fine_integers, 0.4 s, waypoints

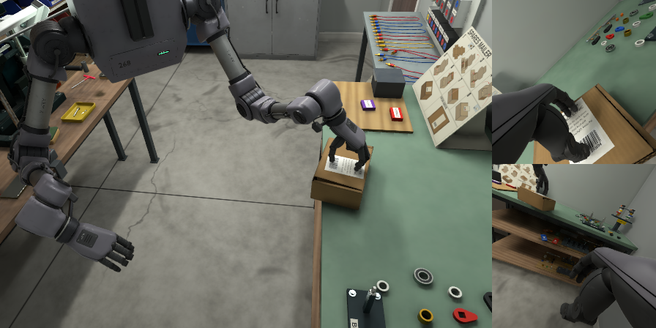R 440 -287 872, -10 24 -96, 77 63 8, 46, tips 15 17 124, 23 77 126, 5 78 125, -14 78 121, -34 78 110. L 570 387 940, -6 -5 -100, -81 -58 7, 59, tips 15 -10 125, 24 -84 126, 5 -84 126, -11 -40 66, -27 -37 59. Base. Camera 1104 -248 1660, -65 36 -67, 52 85 -5
43967,-28659,87216,-12438,-26551,-2659,4596,1481,1652,12395,2322,7722,12558,500,7774,12512,-1354,7787,12146,-3448,7763,10952,56958,38724,93952,27369,-13990,-506,5913,1463,-983,12481,2385,-8405,12585,500,-8385,12573,-1130,-4007,6602,-2701,-3744,5946,0,0,0

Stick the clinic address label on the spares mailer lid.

43998,-28643,87211,-12443,-26556,-2668,4558,1488,1641,12396,2367,7703,12558,500,7741,12527,-1380,7789,12143,-3430,7752,10953,56459,38288,92496,28173,-14399,169,5934,1453,-995,12482,2372,-8386,12584,500,-8366,12570,-1136,-4006,6611,-2702,-3743,5954,-13,13,2
